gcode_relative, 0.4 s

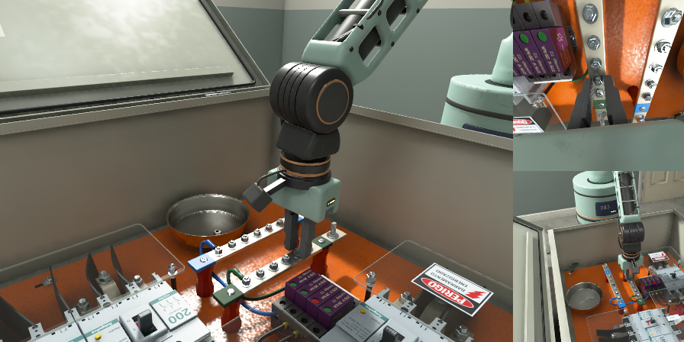R 717 -60 693, 0 0 -100, 10 -99 0, 15. Camera 1042 218 1005, -61 -69 -39, -76 65 2

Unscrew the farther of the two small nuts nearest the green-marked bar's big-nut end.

G91 G1 X0.3 Y0.0 Z2.8 A0.0 B0.0 C-43.8 S15.3
